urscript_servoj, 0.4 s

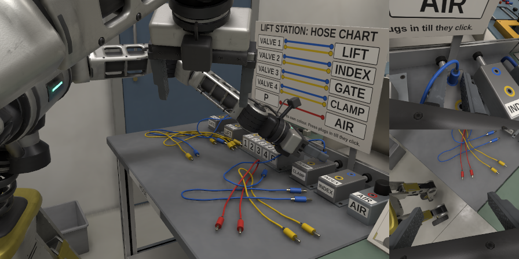R joints 134 68 -100 111 134 -85 -24, 358 -206 319, 10 51 -85, 96 -28 -5, 100. L joints 93 19 -122 68 27 -33 -84, 717 119 68, 87 -9 -48, -11 -99 0, 21. Torso joints 387. Base. Camera 287 -673 431, 12 94 -33, 99 -12 0
servoj([2.3453, 1.1925, -1.7526, 1.9386, 2.3304, -1.4877, -0.4117]) # right
rq_move(23) # right
servoj([1.6236, 0.3354, -2.1284, 1.1849, 0.4798, -0.5826, -1.4595]) # left
rq_move(206) # left
set_torso([0.387])
set_base([0.000, 0.000, 0.0000])

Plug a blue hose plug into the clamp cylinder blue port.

servoj([2.3455, 1.1932, -1.7525, 1.9398, 2.3301, -1.4874, -0.4112]) # right
servoj([1.6624, 0.3882, -2.1231, 1.3039, 0.4645, -0.6408, -1.4449]) # left
